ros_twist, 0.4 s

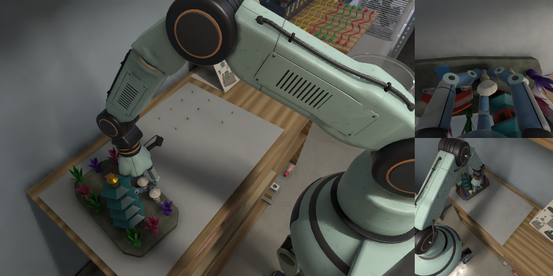R 494 194 806, -14 4 -99, -82 56 14, 12, tips 0 -14 146, 13 8 146, -12 7 146. Base. Camera 77 422 1516, 41 -52 -75, -79 -61 0

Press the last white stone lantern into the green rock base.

twist: {linear: {x: -0.003, y: 0.000, z: 0.001}, angular: {x: 0.00, y: 0.00, z: 0.00}}
gripper: {position: 0.022}
thumb: {thumb_x: 0.000, thumb_y: -0.038, thumb_z: 0.011}
index: {index_x: 0.045, index_y: 0.028, index_z: 0.019}
middle: {middle_x: -0.043, middle_y: 0.023, middle_z: 0.016}
cmd_vel: {linear: {x: 0.000, y: 0.000}, angular: {z: 0.000}}
